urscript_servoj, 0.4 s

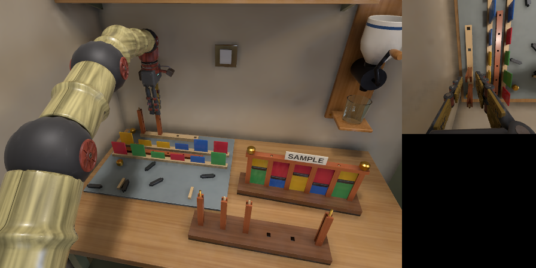R joints -39 58 8 36 0 75 -81, 688 534 986, 4 3 -100, -86 -51 -5, 34. Torso joints 214. Base. Camera 119 -228 1490, 61 55 -57, 66 -75 -2
servoj([-0.6809, 1.0175, 0.1346, 0.6273, 0.0011, 1.3051, -1.4220])
rq_move(188)
set_torso([0.214])
set_base([0.000, 0.000, 0.0000])

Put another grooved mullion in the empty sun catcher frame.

servoj([-0.6801, 1.0584, 0.1371, 0.6109, 0.0046, 1.2946, -1.4235])
rq_move(237)
set_base([0.000, 0.000, -0.0001])
